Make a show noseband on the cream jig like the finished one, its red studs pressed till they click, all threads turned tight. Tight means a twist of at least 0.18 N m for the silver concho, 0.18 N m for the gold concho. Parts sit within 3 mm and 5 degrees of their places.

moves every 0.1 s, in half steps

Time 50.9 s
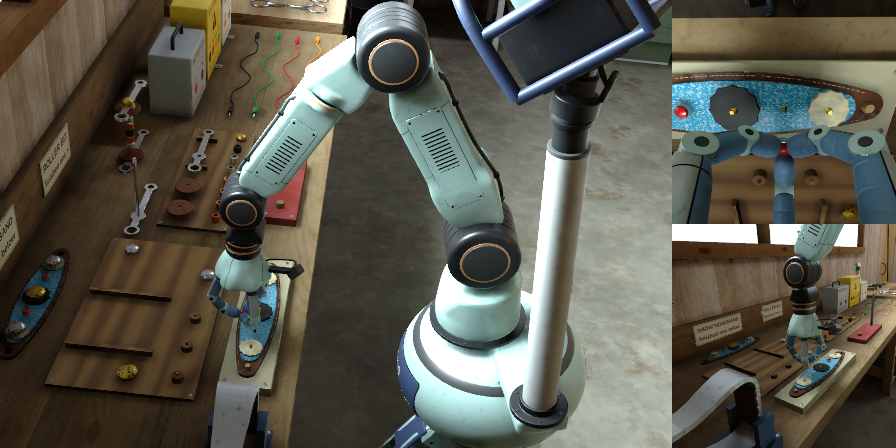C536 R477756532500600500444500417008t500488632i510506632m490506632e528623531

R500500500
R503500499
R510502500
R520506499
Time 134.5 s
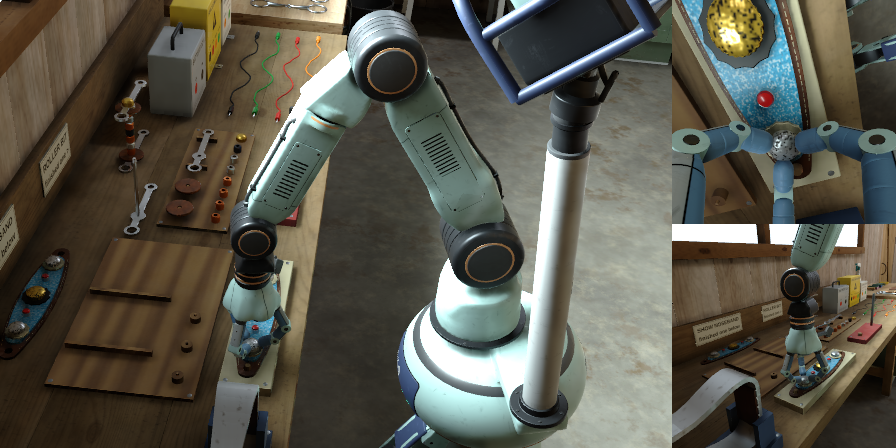C536 R482762520500600500551500414022t500481632i517510633m484509632e526625526

R500502500500618500500
R500502500500618500500
R500502500500616500500
R500502500500618500500
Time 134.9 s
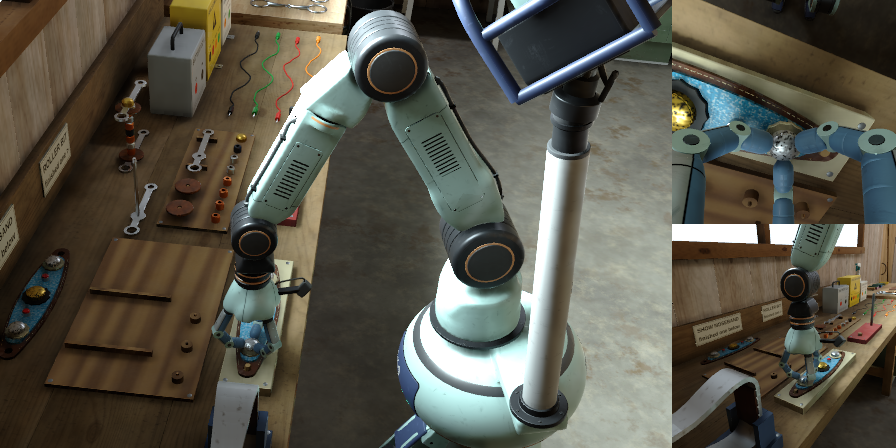C536 R482762520500600500465500406022t500481632i516510633m484509632e526625526

R501502498500616500500
R501502498500616500500
R501502498500616500500
R501502498500616500500
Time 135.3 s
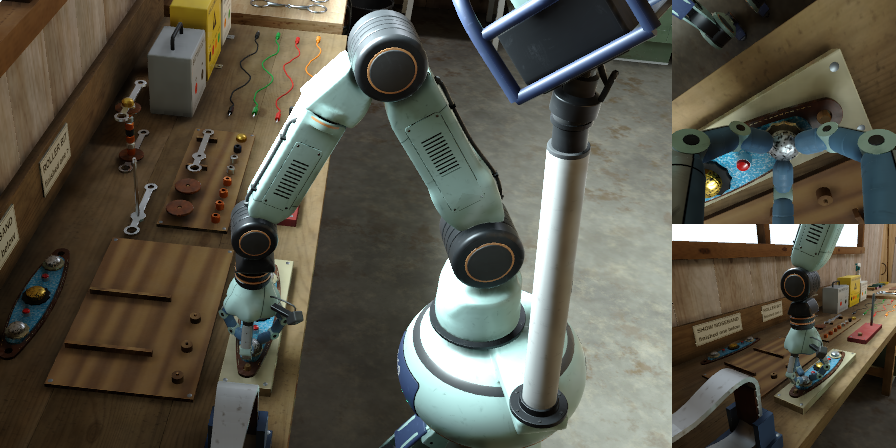C536 R482762520500600500405500468022t500481632i516510632m484508632e526625526

R501502498500616500500
R501502498500618500500
R501502498500618500500
R498502499500618500500
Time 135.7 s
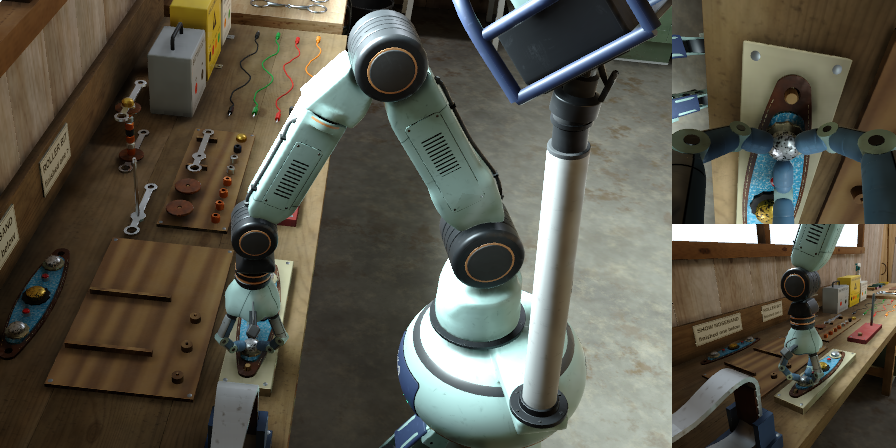C536 R482762520500600500414500552022t500481632i516510632m484509632e526625526

R498502499500618500500
R498502499500618500500
R498502499500620500500
R498502499502616501500
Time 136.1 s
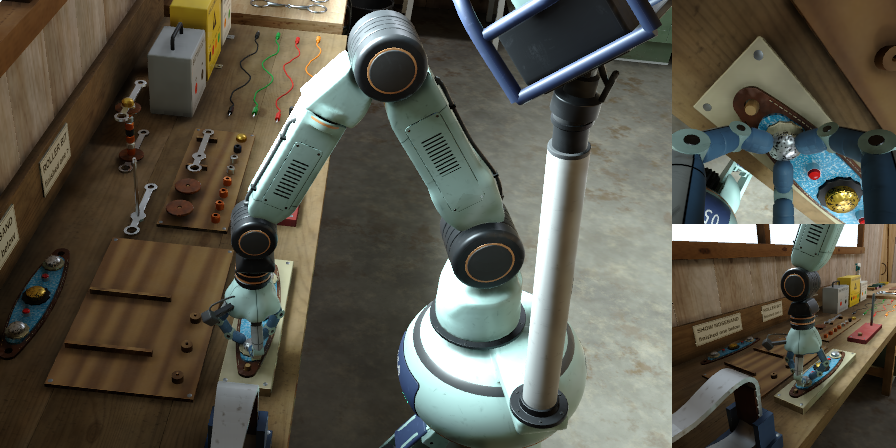C536 R482762520500600500486500599022t500481632i516510632m484509632e526625526

R498502499502618501500
R498502499500618500500
R498502499500618500500
R498502499500608500500t500502499i497498499m503499499
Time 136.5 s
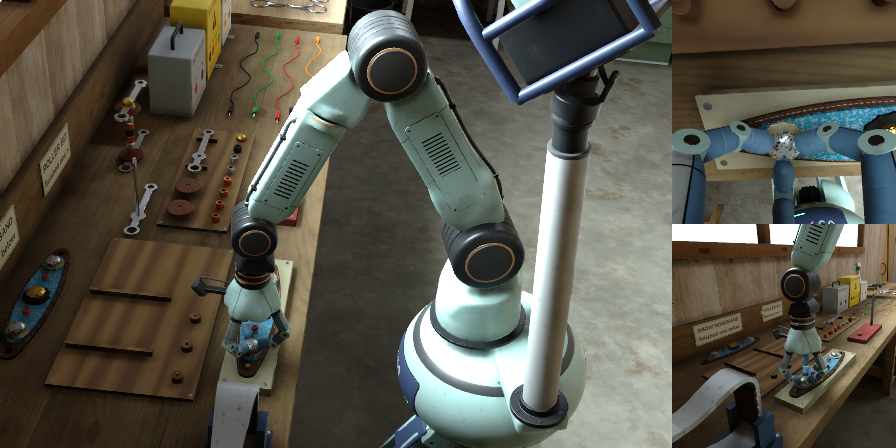C536 R482762520500600500568500573022t500481632i516510633m484509632e526625526

R498502499500588500500t500501500i499500500m501500500
R500502500500552500500t500498500i501501500m498501500
R500502500500496500500t500496500i503502500m496502500
R500502500500444500500t500495500i504502500
